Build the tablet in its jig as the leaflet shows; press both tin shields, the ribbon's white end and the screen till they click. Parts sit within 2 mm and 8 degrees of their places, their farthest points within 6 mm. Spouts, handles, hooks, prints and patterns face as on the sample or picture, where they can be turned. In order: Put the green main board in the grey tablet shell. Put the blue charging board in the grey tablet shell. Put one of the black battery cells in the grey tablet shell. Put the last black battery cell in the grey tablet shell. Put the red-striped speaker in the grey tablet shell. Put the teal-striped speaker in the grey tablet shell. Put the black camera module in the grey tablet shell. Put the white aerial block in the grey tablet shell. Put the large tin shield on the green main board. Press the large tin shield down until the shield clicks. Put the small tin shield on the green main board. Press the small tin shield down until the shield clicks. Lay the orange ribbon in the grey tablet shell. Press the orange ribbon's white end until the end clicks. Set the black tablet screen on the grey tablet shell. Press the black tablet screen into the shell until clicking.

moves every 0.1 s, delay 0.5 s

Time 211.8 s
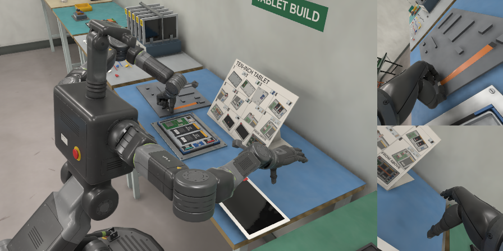C533 R582694482537591520572458555096t515488623i521606624m504606625r487607622l472604602e503641396 L477719617494600497542500409004t518467606i519441607m506457570r490459562l479460556e424641623

hold
L499497500m500499499r500499499l500499499
L498494500
L498487500
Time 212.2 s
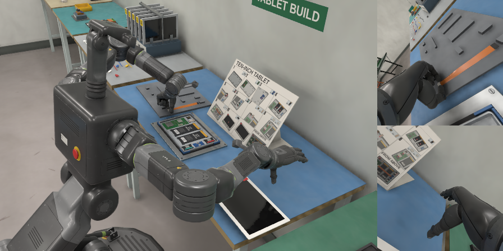C533 R582694482537591520572458555096t515488623i521606624m504606625r487607622l472604602e503641396 L477719617494600497542500409003t517467606i518441607m506457567r490459559l478460554e424641623

L498479500
L499469500
L499462500e494478496
L499457500e493469492
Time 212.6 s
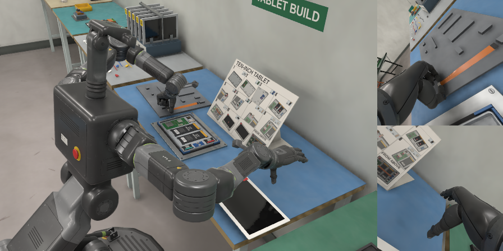C533 R582694482537591520572458555096t515488623i521606624m504606625r487607622l472604602e503641396 L477718617494600497542500409004t517467607i518442607m506456565r490458558l478459552e424640623

L499457500e493469491
L499463499500502500500e494474491
L500470499500504500500e494476491
L501481497499507500500e496481492
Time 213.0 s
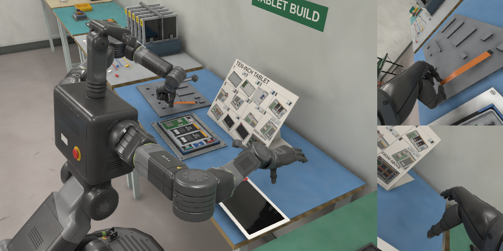C533 R582694482537591520572458555096t515488623i521606624m504606625r487607622l472604602e503641396 L477707617494600497542500409004t517467607i518442607m506456565r490458558l478459552e421635623

L502490494499511500500e496487495
L503496490499515500500e497494498
L505496487499518499500e496494498
L506495484499520499500e496494498
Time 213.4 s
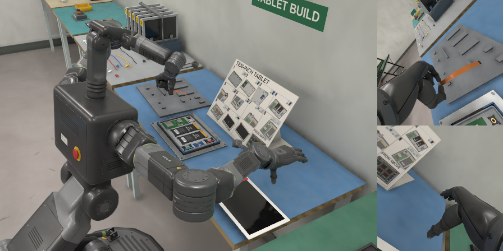C533 R582694482537591520572458555096t515488623i521606624m504606625r487607622l472604602e503641396 L477692617494600497539500408004t517467607i518442607m506456565r490458558l478459552e418624619

L507495482499521499500e497497499
L508496481499520499500
L509497480499520499500
L509497479499520499500
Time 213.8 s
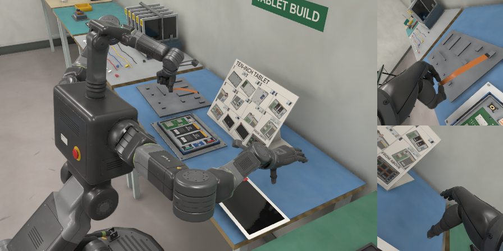C533 R582694482537591520572458555096t515488623i521606624m504606625r487607622l472604602e503641396 L479689613493600497521498402004t517467607i518442607m506456565r490458558l478459552e417619618

L509498478499520499500
L509499477498521499500
L509499477498521499500
L509498478499520499500
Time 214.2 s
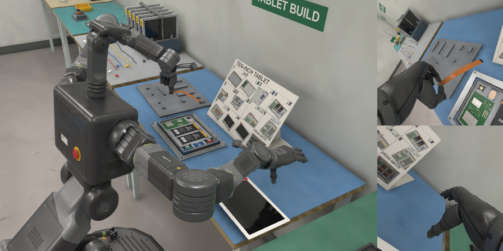C533 R582694482537591520572458555096t515488623i521606624m504606625r487607622l472604602e503641397 L483688606493600498493497400004t517467607i518442607m506456565r490458558l478459552e416619618

L509499478499520500500t501497498
L509500478499520500500
L509500479499520499500
L508500480499520499500
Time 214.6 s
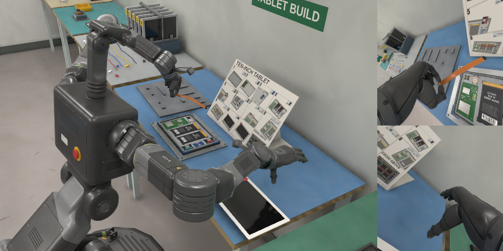C533 R582694482537591520572458555096t515488623i521606624m504606625r487607622l472604602e503641397 L487688597494600498464496407004t517467607i518442607m506456565r490458558l478459552e417619618

L508501482498520499500
L507502483498520499500
L506503485498520499500
L504502489499517500500
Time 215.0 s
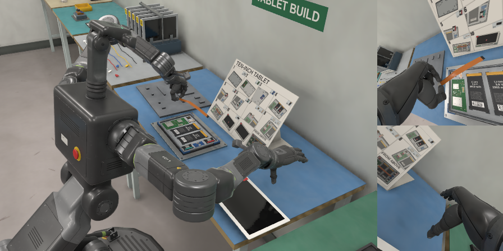C533 R582694482537591520572458555096t515488623i521606624m504606625r487607622l472604602e503641397 L491688588493600499440495420004t518467607i518442607m506456565r490458558l478459552e418620617

L502502492499514500500
L501500495499509499500
L500500497499505499500
L500500499500502500500
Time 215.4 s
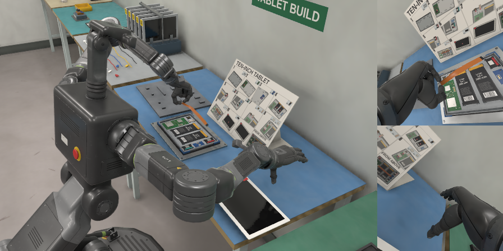C533 R582694482537591520572458555096t515488623i521606624m504606625r487607622l472604602e503641397 L494689581494600498420494440004t518467607i518442607m506456565r490458558l478459552e419623619

L499500500500501500500
hold
hold
hold
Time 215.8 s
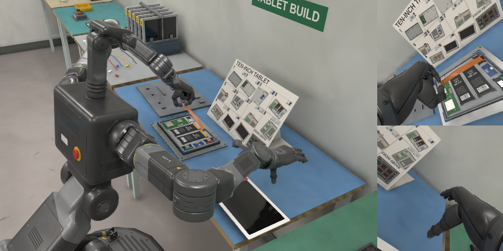C533 R582694482537591520572458555096t515488623i521606624m504606625r487607622l472604602e503641397 L495690578494600498412494453004t518467607i518442607m506456565r490458558l478459552e418625620

L499501501500501500500
L498505501500502501500
L498511502499504502500e500504502
L497515503498506503500
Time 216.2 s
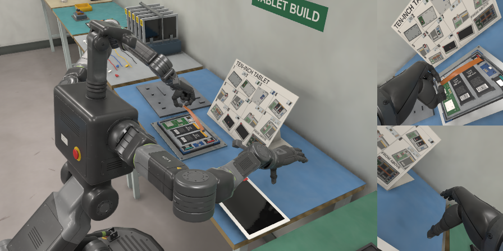C533 R582694482537591520572458555096t515488623i521606624m504606625r487607622l472604602e503641396 L495690578494600498412494453004t518467607i518442607m506456565r490458558l478459552e418625620

L497517504498507503500
L497517503498507503500
L498513502499505502500
L498508501499504501500
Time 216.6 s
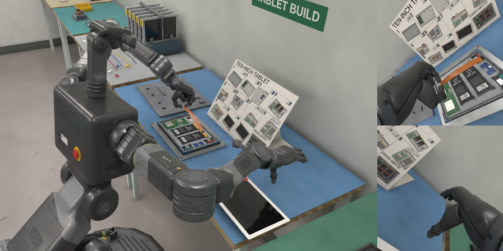C533 R582694482537591520572458555096t515488623i521606624m504606625r487607622l472604602e503641396 L495692578492600498411492456004t518467607i518442607m506456565r490458558l478459552e418626621

hold
hold
L499499500
hold
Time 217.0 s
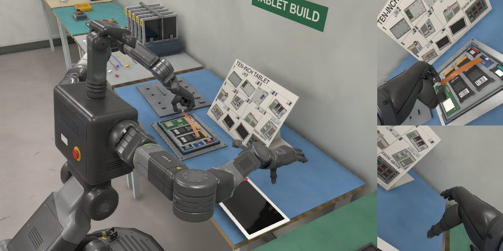C533 R582694482537591520572458555096t515488623i521606624m504606625r487607622l472604602e503641396 L494699579488599497407487464004t518467607i518442607m506456565r490458558l478459552e418630623

hold
L498506501
L498513501500501500500
L497516503
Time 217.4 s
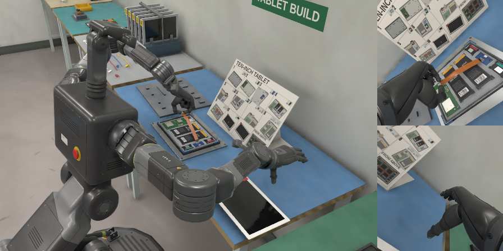C533 R582694482537591520572458555096t515488623i521606624m504606625r487607622l472604602e503641396 L494700580487599496407487466004t518467607i518442607m506456565r490458558l478459552e417631623

L497513504
L497509504500498500500t499497497i500503499
L498507503500496500500
L498505502500496500500e504500498
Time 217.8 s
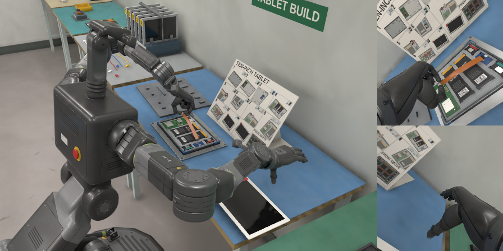C533 R582694482537591520572458555096t515488623i521606624m504606625r487607622l472604602e503641396 L494702580487599497407487467004t518467607i518442607m506456565r490458558l478459552e418633624

L498505502500496499500t500499498i500502499e504499497
L498506502t500499499m500500502r500500501l501501501e502501499
L498507502r500500502l501501502
L497510502500501500500t500499499m500500502
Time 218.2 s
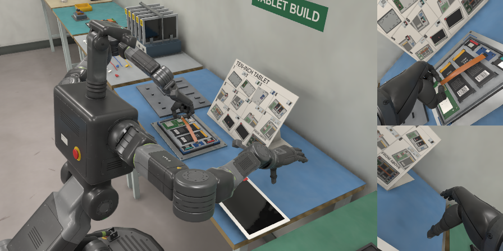C533 R582694482537591520572458555096t515488623i521606624m504606625r487607622l472604602e503641396 L494707581487599496407486465003t517467606i518441608m506456565r490458558l478459552e418635624

L498511502500502500500m500500502
L498512502500502500500
L498510502500502500500
L498506501
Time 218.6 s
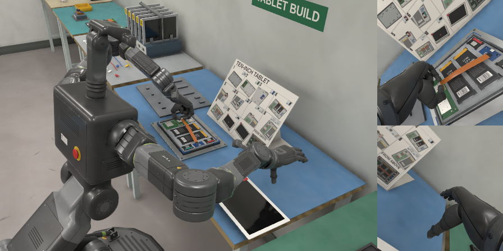C533 R582694482537591520572458555096t515488623i521606624m504606625r487607622l472604602e503641396 L493710582488599496409487462004t517467606i518441608m506456566r490458559l479459553e418636624

hold
hold
L499499500
hold
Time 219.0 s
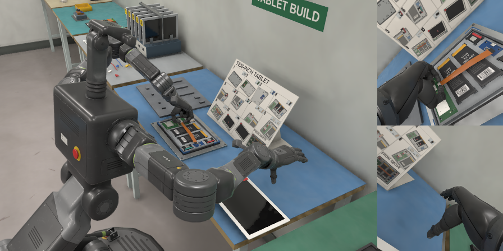C533 R582694482537591520572458555096t515488623i521606624m504606625r487607622l472604602e503641396 L493715582487599496408487464004t517467606i518441608m506456568r490458560l479459554e418639625

L499496500
L499491499
L500484497
L501478496
L502474494
L503473493e502483495
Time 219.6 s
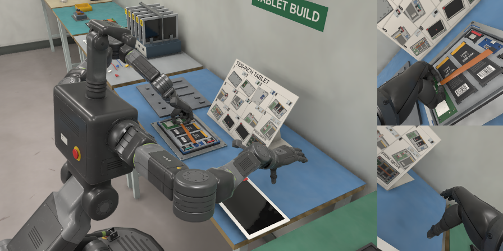C533 R582694482537591520572458555096t515488623i521606624m504606625r487607622l472604602e503641396 L493715583487599496408487464004t517467606i518441608m506456568r490458560l479459554e418639625

L502477493500499500500e502484494
L501482495500498500500
L500488498500496500500
L500492500500494500500
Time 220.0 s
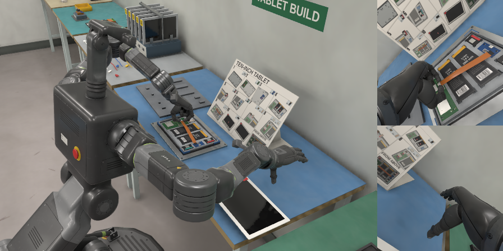C533 R582694482537591520572458555096t515488623i521606624m504606625r487607622l472604602e503641396 L493709581487599496408487464004t517467606i518441608m506456568r490458560l479459554e418635624

L499496500500495500500
L499498500
L499499500500499500500
hold
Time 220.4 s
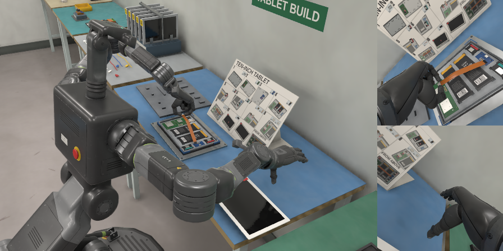C533 R582694482537591520572458555096t515488623i521606624m504606625r487607622l472604602e503641396 L495701579487599496408487463004t517467606i518441608m506456568r490458560l479459554e419631622

hold
L498503501
L497508503
L496511504
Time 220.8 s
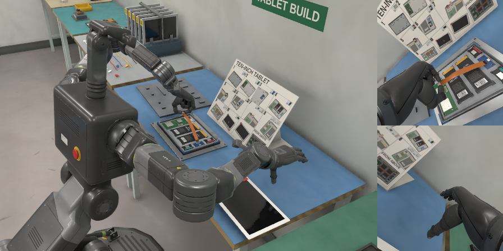C533 R582694482537591520572458555096t515488623i521606624m504606625r487607622l472604602e503641396 L495699579487599495410487458004t517467606i518441608m506456568r490458560l479459554e420630622

L496511504
L497511504
L497511504
L498509503500499500500
